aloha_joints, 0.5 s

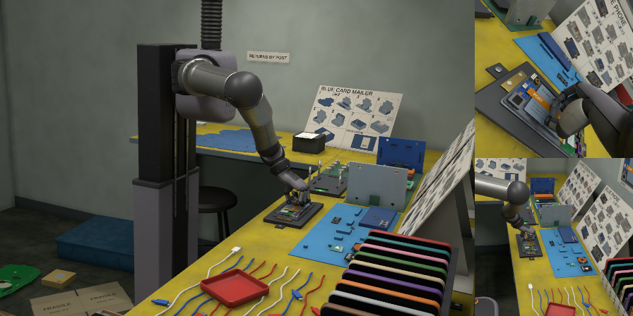R joints 93 35 42 129 21 71 -55, 384 -71 17, 1 1 -100, 100 -7 1, 0, tips 13 33 88, 17 42 88, 6 37 55, -8 36 49. Torso joints 809. Base. Camera 831 -1435 515, -42 88 -24, 90 44 4
[1.627, 0.619, 0.740, 2.244, 0.366, 1.232, -0.959, 0.00, 0.013, 0.033, 0.088, 0.017, 0.042, 0.088, 0.006, 0.037, 0.055, -0.008, 0.036, 0.049, 0.809, 0.000, 0.000, 0.000]

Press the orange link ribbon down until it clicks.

[1.691, 0.644, 0.738, 2.279, 0.423, 1.220, -0.993, 0.41, 0.012, 0.006, 0.093, 0.012, 0.073, 0.093, 0.005, 0.036, 0.062, -0.008, 0.034, 0.054, 0.808, 0.000, 0.000, 0.000]
